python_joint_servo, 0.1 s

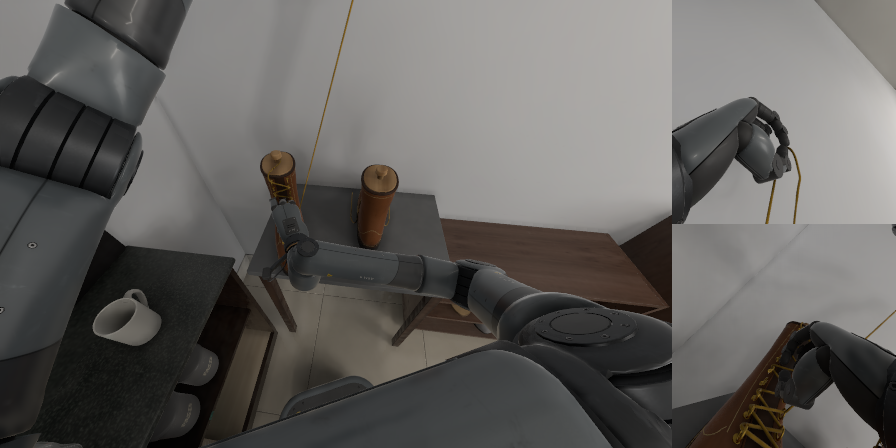R joints 30 32 -57 114 134 66 -102, 595 11 156, 83 2 -56, 56 9 83, 0, tips 17 35 108, 25 58 109, 6 44 75, -13 40 67. L joints 102 15 -31 51 117 -24 -3, 635 -245 745, -4 -98 -19, -53 18 -83, 0, tips 15 -37 109, 24 -49 108, 6 -44 65, -13 -42 58. Torso joints 634. Base. Camera 126 -20 630, 62 -17 -76, -27 -96 0
right.servo_j([0.529, 0.560, -0.987, 1.981, 2.338, 1.147, -1.775])
right.gripper.move(0.000)
right.move_thumb(0.017, 0.035, 0.108)
right.move_index(0.025, 0.058, 0.109)
right.move_middle(0.006, 0.044, 0.075)
right.move_ring(-0.013, 0.040, 0.067)
left.servo_j([1.776, 0.263, -0.535, 0.896, 2.042, -0.418, -0.055])
left.gripper.move(0.000)
left.move_thumb(0.015, -0.037, 0.109)
left.move_index(0.024, -0.049, 0.108)
left.move_middle(0.006, -0.044, 0.065)
left.move_ring(-0.013, -0.042, 0.058)
torso.move(0.634)
base.move(0.000, 0.000, 0.000)

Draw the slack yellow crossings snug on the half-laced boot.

right.servo_j([0.527, 0.561, -0.988, 1.983, 2.337, 1.147, -1.775])
right.gripper.move(0.001)
right.move_ring(-0.014, 0.040, 0.067)
left.servo_j([1.781, 0.262, -0.537, 0.895, 2.041, -0.418, -0.053])
left.move_thumb(0.018, -0.044, 0.106)
left.move_index(0.024, -0.046, 0.106)
